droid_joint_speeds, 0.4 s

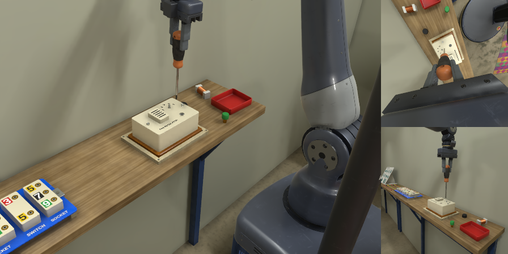R joints -3 28 68 2 83 -87, 539 28 281, 2 3 -100, -100 0 -2, 31. Torso joints 524. Base. Camera -242 671 720, 61 -55 -57, -64 -76 4

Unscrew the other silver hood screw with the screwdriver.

[-0.15, -0.02, 0.02, -0.04, -0.02, 2.28, 0.80, 0.000, 0.000, 0.000, 0.000]
